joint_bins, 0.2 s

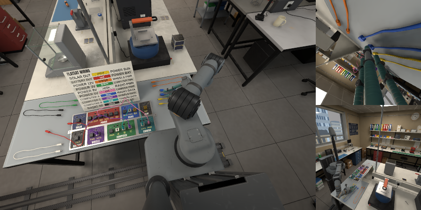R joints -5 51 87 79 21 87 -103, 515 2 901, 11 88 -45, -7 -45 -89, 33. Torso joints 892. Base. Camera 3 158 1707, 46 -8 -89, -17 -98 0

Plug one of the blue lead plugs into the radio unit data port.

124 127 132 126 135 124 128 66 128 128 128 128
